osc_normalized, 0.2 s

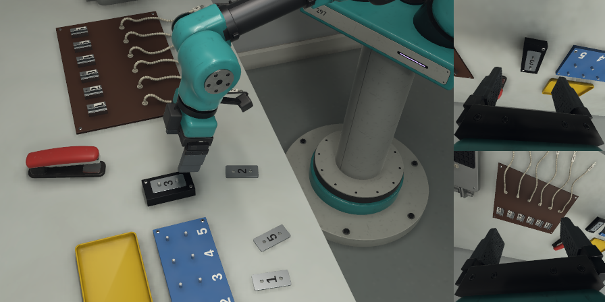R 629 -325 299, 0 0 -100, 0 100 0, 94. L 858 18 110, 23 -14 -96, 52 85 0, 83. Camera 1337 542 935, -49 -43 -76, -67 74 2

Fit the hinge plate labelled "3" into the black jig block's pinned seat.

[0.000, 0.000, 0.000, 0.000, 0.000, 0.000, -1.00, -0.139, 0.035, 0.190, 0.000, 0.000, 0.000, -1.00]
